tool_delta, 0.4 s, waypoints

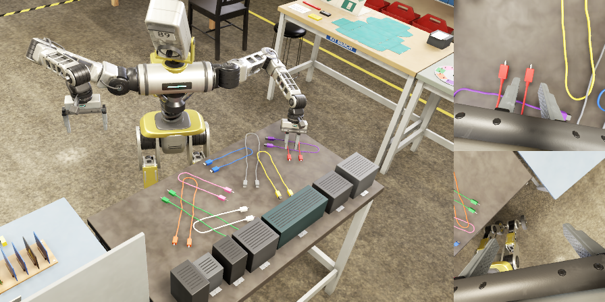R -411 951 1194, 0 100 0, -98 0 -21, 110. L 380 1231 1494, -1 95 -31, -100 0 5, 33. Base. Camera 1289, 5 65 76, 100 -8 0

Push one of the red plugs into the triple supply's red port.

L499499544501500497500 B500500500
